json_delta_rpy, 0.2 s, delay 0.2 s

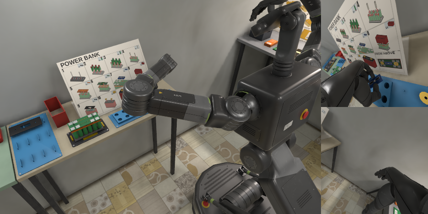R 360 -299 339, 0 0 -100, 100 0 0, 96, tips 15 -12 123, 21 106 124, 4 106 125, -13 107 122, -28 104 102. L 505 297 66, 0 0 -100, -74 -67 0, 8, tips 18 -30 107, 18 -62 108, 6 -44 63, -10 -42 56, -22 -42 51. Base. Camera -253 716 761, 62 -40 -67, -56 -83 -2

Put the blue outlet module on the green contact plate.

{"right": {"position": {"x": -0.2, "y": 0.4, "z": 0.2}}, "left": {"position": {"x": -2.3, "y": 47.5, "z": 5.1}, "rotation": {"roll": 0.4, "pitch": 0.2, "yaw": -5.9}, "grip": 0.00}}
